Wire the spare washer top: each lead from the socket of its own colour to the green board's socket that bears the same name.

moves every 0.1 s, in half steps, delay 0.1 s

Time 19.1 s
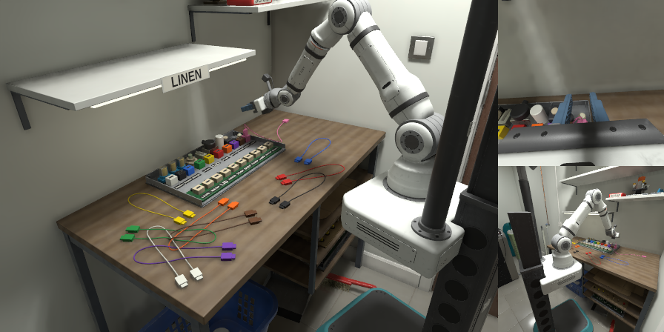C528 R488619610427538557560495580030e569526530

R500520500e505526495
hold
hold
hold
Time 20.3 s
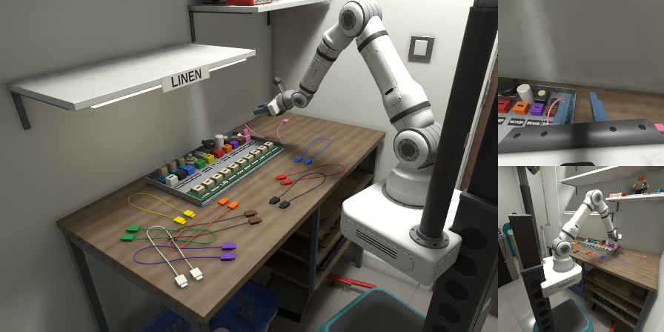C528 R505622613426541554546472584030e579526532

R566512514546452461500
R560512515546450463500
R554510517545450465500
R550510516545448467500
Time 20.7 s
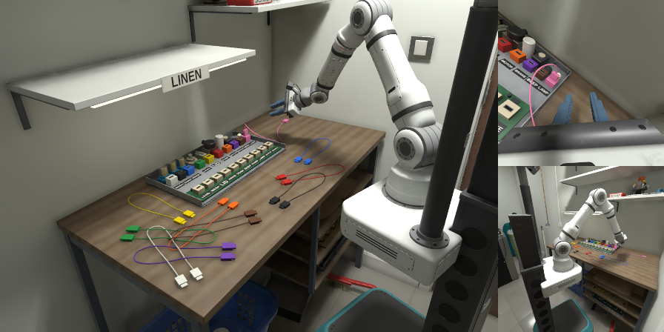C528 R519624617421546541502436577030e588526537

R546510517545448467500
R542510520543448468500
R541510520544446470500
R539510521544446470500
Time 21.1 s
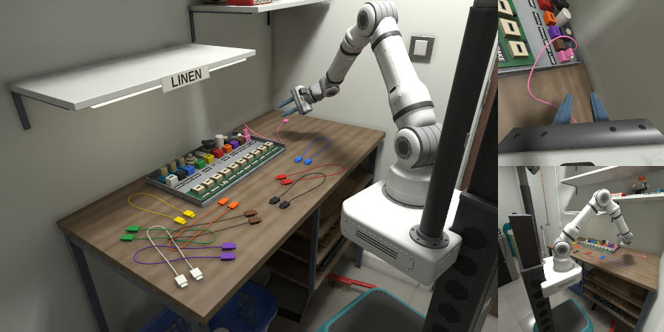C528 R528626621420554526460419544030e594529542

R535510522543446468500
R531508523543446468500
R529510525541446468500
R528510526539444469500
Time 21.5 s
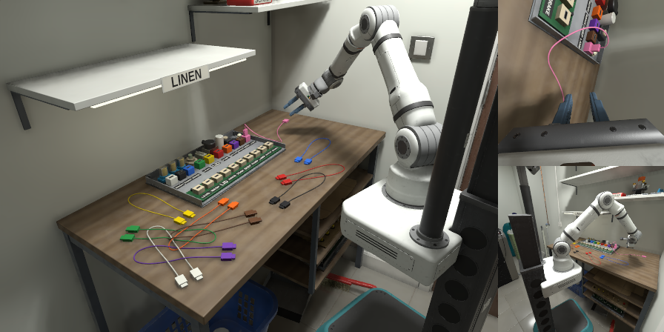C528 R535628625425565515435424502030e596532545

R524510529539444469500
R522510529539444467500
R521508532538444465500
R519508532536442466500
